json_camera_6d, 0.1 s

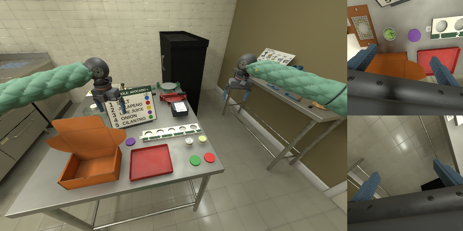R 371 -103 758, 0 78 63, -99 -8 10, 110. L -311 -26 633, 0 78 63, 99 8 -9, 110. Base. Camera 611, 0 -78 -63
{"right": {"position": [0.371, -0.103, 0.758], "rotation": [-0.122, 0.624, -0.772, -0.993, -0.076, 0.096], "gripper": 0.110}, "left": {"position": [-0.311, -0.026, 0.633], "rotation": [0.121, -0.624, 0.772, 0.993, 0.077, -0.094], "gripper": 0.110}, "base": [0.000, 0.000, 0.000]}

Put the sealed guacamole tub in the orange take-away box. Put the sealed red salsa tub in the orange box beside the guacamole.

{"right": {"position": [0.371, -0.103, 0.758], "rotation": [-0.122, 0.624, -0.772, -0.993, -0.076, 0.096], "gripper": 0.110}, "left": {"position": [-0.311, -0.026, 0.633], "rotation": [0.121, -0.624, 0.772, 0.993, 0.077, -0.094], "gripper": 0.110}, "base": [0.000, 0.000, 0.000]}
